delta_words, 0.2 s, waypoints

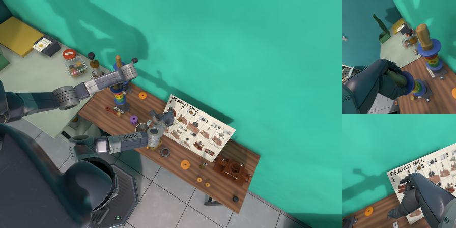R 42 1003 491, -28 65 71, 93 1 36, 62, tips 15 -5 124, 15 99 126, 6 44 74, -10 40 66, -21 39 60. L -225 979 632, -1 100 -1, 92 0 -40, 35, tips 15 -22 124, 24 -72 125, 6 -72 125, -10 -41 66, -21 -39 59. Base. Camera 1245, 8 90 43, 100 -9 0

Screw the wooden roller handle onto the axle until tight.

R right 0 open 1t500500500i500500500m500500500r500500500l500500500 L left 1 cw 22 close 9t500499500i500505500m500506500r500501500l500500501 B500500500
